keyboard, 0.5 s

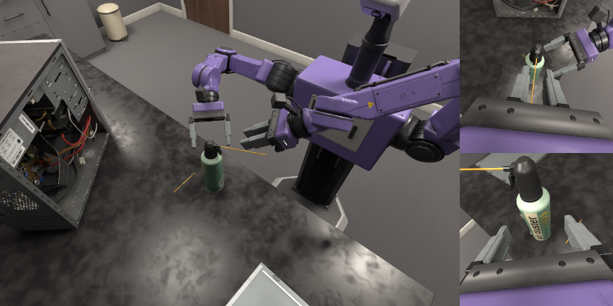R -68 589 512, 7 54 -84, -100 0 -8, 94. L 38 473 424, -79 58 20, 25 0 97, 27. Camera 729, -1 78 62, 100 2 0

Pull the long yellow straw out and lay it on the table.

R> d6 f18 s50 k2 e6 x6 L> a11 f30 w4 x5
